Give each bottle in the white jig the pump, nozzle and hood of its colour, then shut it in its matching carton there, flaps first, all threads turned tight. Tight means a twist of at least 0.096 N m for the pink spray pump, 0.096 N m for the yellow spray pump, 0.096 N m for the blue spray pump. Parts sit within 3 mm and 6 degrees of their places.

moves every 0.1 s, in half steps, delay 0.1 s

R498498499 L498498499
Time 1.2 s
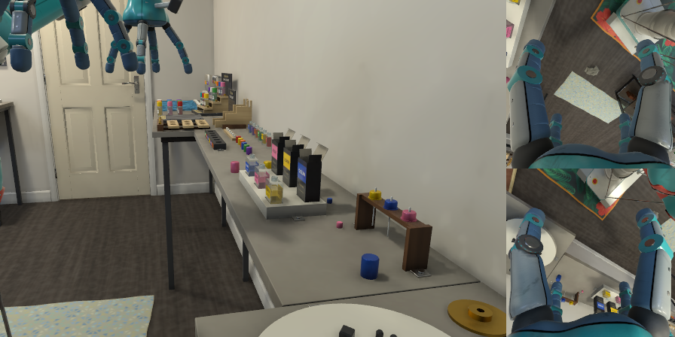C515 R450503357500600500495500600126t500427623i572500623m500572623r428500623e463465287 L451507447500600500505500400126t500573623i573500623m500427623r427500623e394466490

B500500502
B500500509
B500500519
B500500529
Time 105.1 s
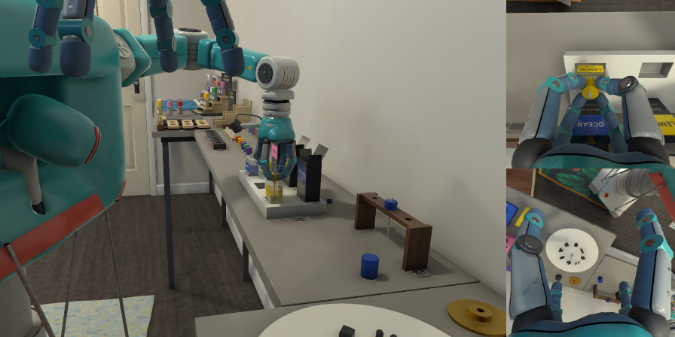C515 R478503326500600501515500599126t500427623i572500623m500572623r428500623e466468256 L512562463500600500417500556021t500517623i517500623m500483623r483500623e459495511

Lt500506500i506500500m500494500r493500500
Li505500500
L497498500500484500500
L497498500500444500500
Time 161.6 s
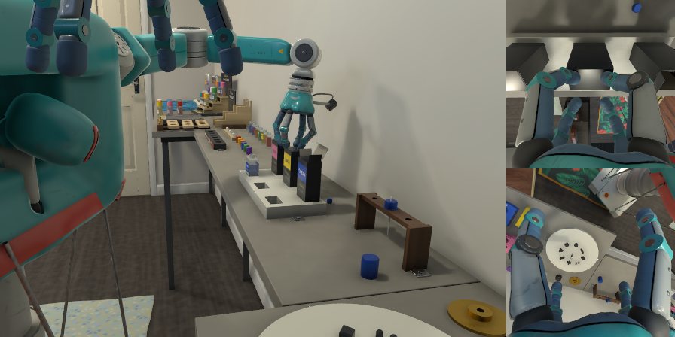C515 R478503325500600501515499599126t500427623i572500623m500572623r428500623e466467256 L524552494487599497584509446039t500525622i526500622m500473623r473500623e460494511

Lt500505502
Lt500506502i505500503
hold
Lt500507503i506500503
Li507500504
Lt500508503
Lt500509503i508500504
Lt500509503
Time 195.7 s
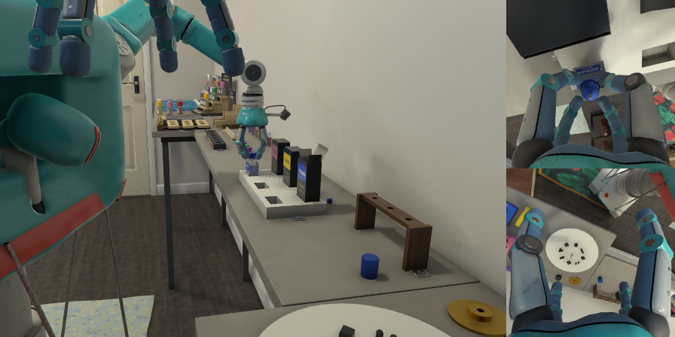C515 R478503326500600501515500599126t500427623i572500623m500572623r428500623e466468256 L499563518500600500574500433034t500524624i524500623m500477623r476500623e437473511

L497498500499392502500
L500498500500394500500
L500498500500394500500
L498496499499392502500
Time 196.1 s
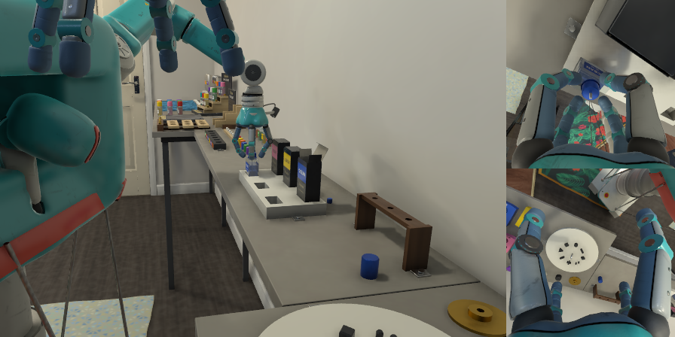C515 R478503326500600501515500599126t500427623i572500623m500572623r428500623e466468256 L499563518500600500600500505034t500524624i524500623m500477623r476500623e437472511

L498496499499392502500
L499498502500392503500
L499498502500394503500e499504502
L500498500499394502500
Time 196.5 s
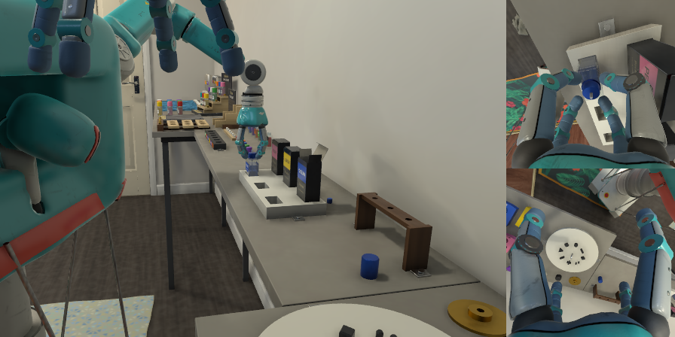C515 R478503326500600501515500599126t500427623i572500623m500572623r428500623e466468256 L499563518500600500567500575034t500524624i524500623m500477623r476500623e438471510

L500498500500394500500
L497498500500392503500
L498498499500392503500
L500498500499394502500
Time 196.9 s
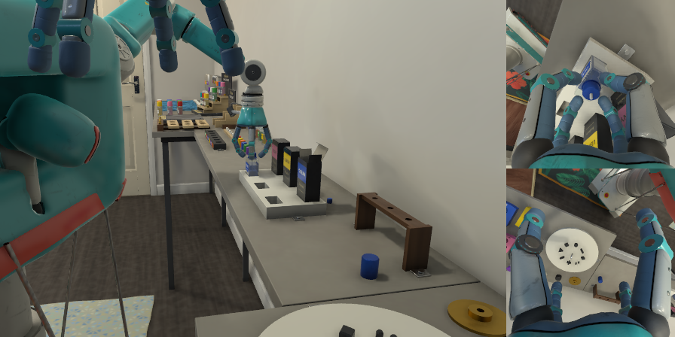C515 R478503326500600501515500599126t500427623i572500623m500572623r428500623e466468256 L499563518500600500494500600034t500524624i524500623m500477623r476500623e438472510

L500498500500394500500t500497500i498500500m500502500r502500500
L500496500500392500500t500494500i495500500m500506500r505500500
L497496500499394502500t500494500i495500500
L497498500499424502500t500494500i495500500m500506500r505500500
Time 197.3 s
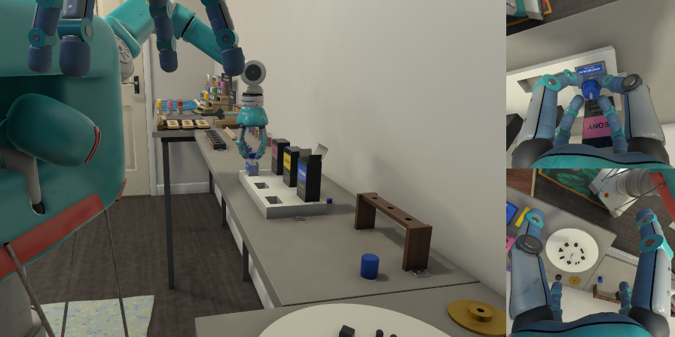C515 R478503326500600501515500599126t500427623i572500623m500572623r428500623e466468256 L499563518500600500425500566027t500520624i521500623m500479624r479500623e438471510

L499498502500466500500t500494500i494500500m500506500r505500500
Lt500494500i494500500m500506500r505500500
L500496500500502500500t500499499i494500500m500501499r505500500
L498498499500532500500t500496498i497500499m500505498r503500499
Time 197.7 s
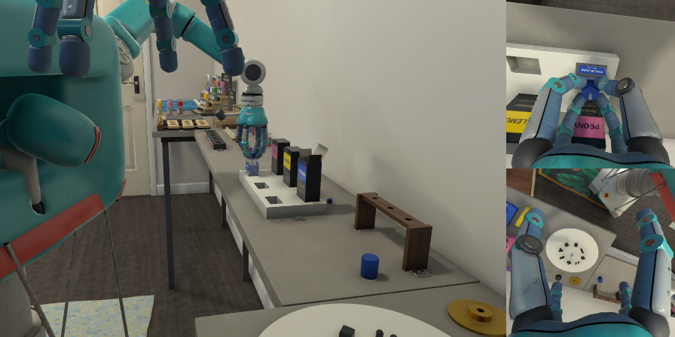C515 R478503326500600501515499599126t500427623i572500623m500572623r428500623e466468256 L499563518500600500411501546019t500515625i516500624m500483625r483500624e438471510

L500500500500574500500t500489495i488500494m500515493r512500494
L500498500501600498500t500483491i480500487m500523487r521500487e496508505
L500498500501606498500t500481489i476500484m500526484r525500484
L498498499500606497500i477500485r524500485
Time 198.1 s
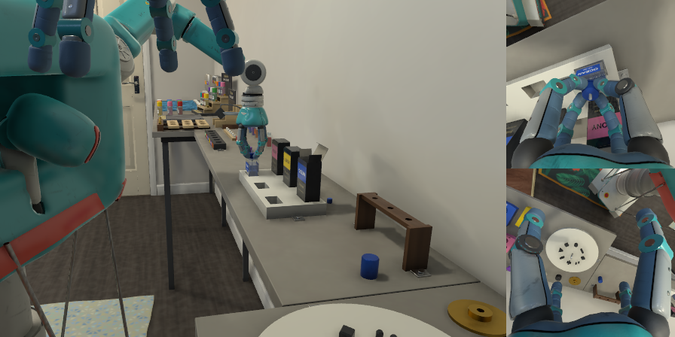C515 R478503326500600501515500599126t500427623i572500623m500572623r428500623e466468256 L499563518500600500448500586016t500514623i514500623m500485624r485500623e438471510

L497498500501608498500i478500486
L500496500501608498500
L500496500500608500500
L498498499498606499500
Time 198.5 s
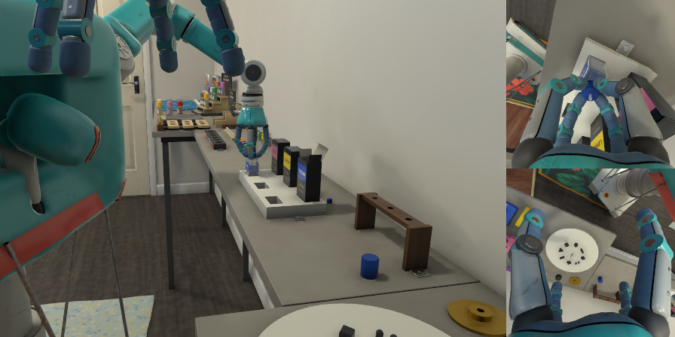C515 R478503326500600501515500599126t500427623i572500623m500572623r428500623e466468256 L499563518500600500524500597015t500514623i514500623m500485623r485500623e437472510

L498498499500606497500
L498496499500608497500
L498496499501608498500
L500498500501606498500
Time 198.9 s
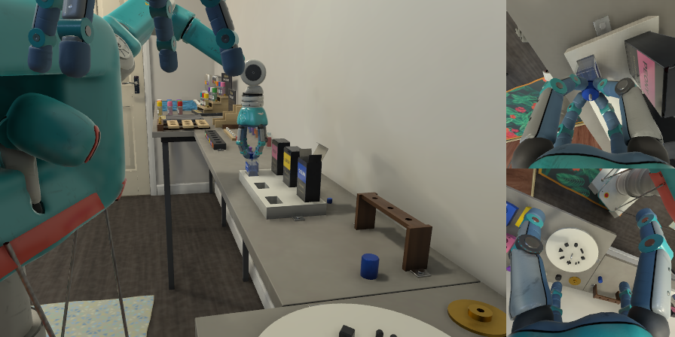C515 R478503326500600501515500599126t500427623i572500623m500572623r428500623e466468256 L499563518500600500586500551015t500514623i514500623m500485623r485500623e437472510

L500498500500608497500
L497498500500608497500
L497496500500606497500
L498496499501606498500
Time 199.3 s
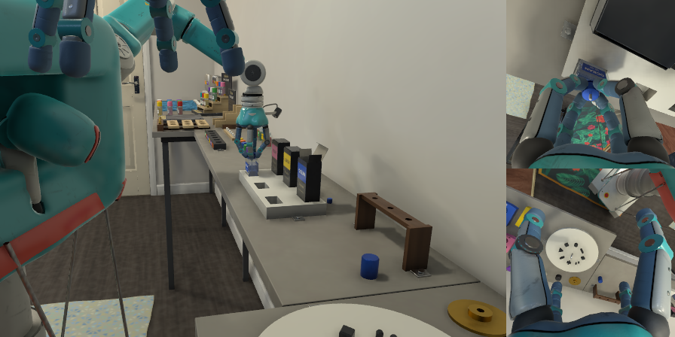C515 R478503326500600501515500599126t500427623i572500623m500572623r428500623e466468256 L499563518500600500597500475015t500514623i514500623m500485623r485500623e437472510

L500496500501608498500
L500496500500608500500
L498498499498608499500e498508503
L497498500500608497500
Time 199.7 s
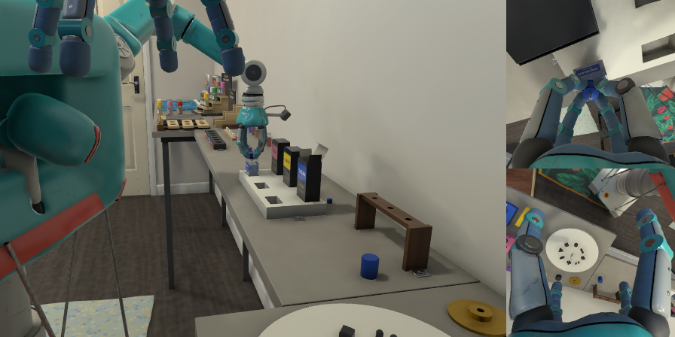C515 R478503326500600501515500599126t500427623i572500623m500572623r428500623e466468256 L499563518500600500552500414016t500513623i513500622m500484624r484500623e437472511

L497498500500610497500
L497498500501610498500
L497498500500608500500
L499500502500608500500t500485491m499528483
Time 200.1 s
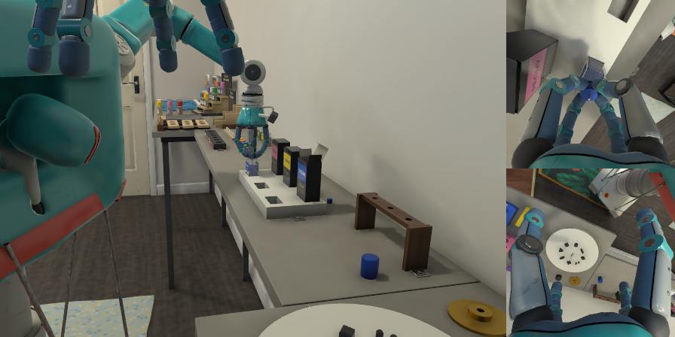C515 R478503325500600501515499599126t500427623i572500623m500572623r428500623e466468256 L499563518500600500475500403015t500512623i514500622m500483624r485500623e437473511

L499500502500608497500
L500500503500608497500
L500500500500608497500t500487492i480499488m499525485r521499487
L501500498501578498500t500493497i490500496m500512495r510500496
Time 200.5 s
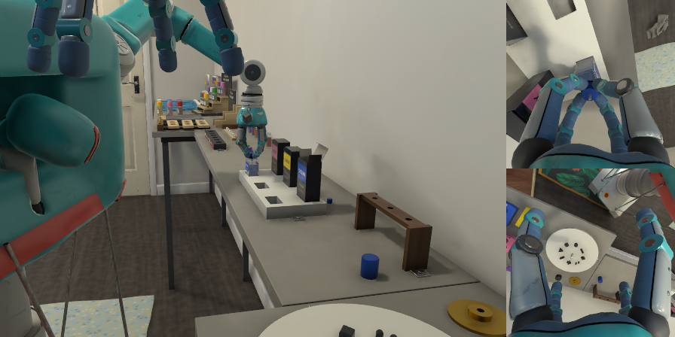C515 R478503325500600501515499599126t500427623i572500623m500572623r428500623e466468256 L499563518500600500414500449016t500512623i513500622m500483624r485500623e437473511

L502500501500536500500t500501500i501500500m500501500r500500501
Lt500502500i501500500m500499500r498500500
Lt500502499i502500499m500497499r497500499
Lt500503499i503500499m500496499r496500499
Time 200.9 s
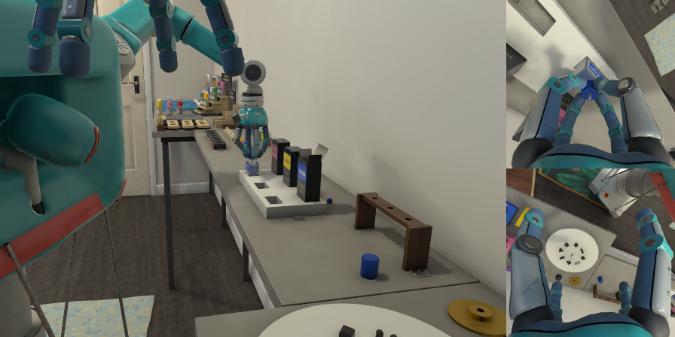C515 R478503325500600501515499599126t500427623i572500623m500572623r428500623e466468256 L499563518500600500404500472020t500515623i516500623m500482624r483500623e437473511

Lt500509500i508500500m500493500r492500500
Lm500495500r494500501
Li505500501
Lr499500500
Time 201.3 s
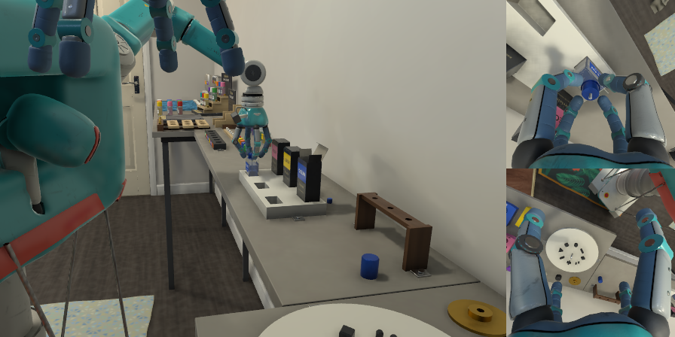C515 R478503326500600501515500599126t500427623i572500623m500572623r428500623e466468256 L499563518500600500404500472033t500523623i523500623m500476624r477500623e437473511

hold
hold
L498476499t500501500i501500500r499500500
L500450497
L506426492500498500500
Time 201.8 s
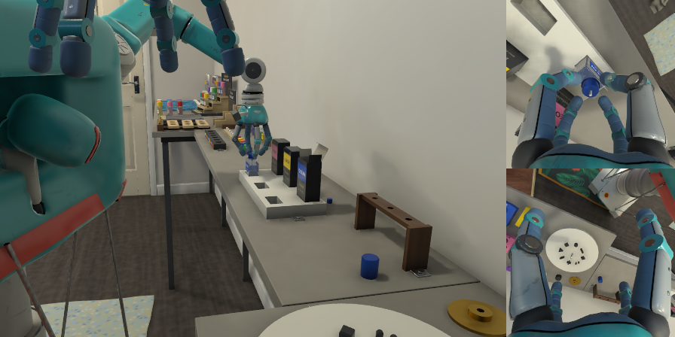C515 R478503326500600500515500599126t500427623i572500623m500572623r428500623e466468256 L499560518500600500404500472035t500524623i524500623m500476624r476500623e436472511

L518418486500492500500e487494498
L545436466500482500500
L570464447499472502500
L582480438499468502500
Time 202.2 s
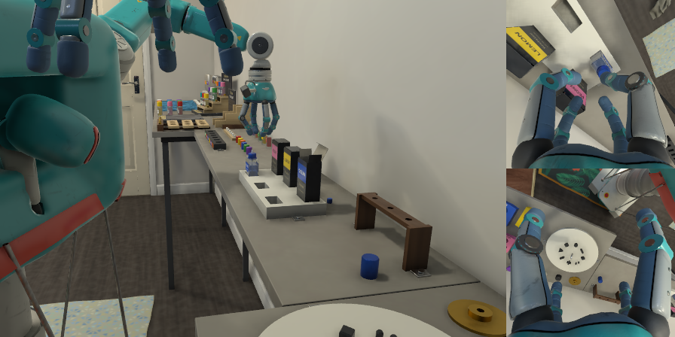C515 R478503326500600501515500599126t500427623i572500623m500572623r428500623e466468256 L506546513500600500407500463036t500525623i524500623m500476624r476500623e435471510

L584482435500466500500
L583482437502466501500
L583482437502466501500
L584482435500466500500e588534477
